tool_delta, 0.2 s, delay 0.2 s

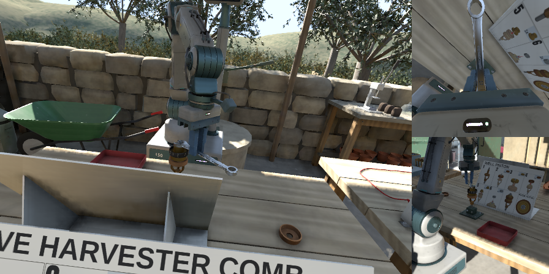R 2 258 517, 0 100 -1, -66 -1 -75, 18. Base. Camera 442, 4 39 92, 99 -10 0

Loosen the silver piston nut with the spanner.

R495480500501499468482 B500500500
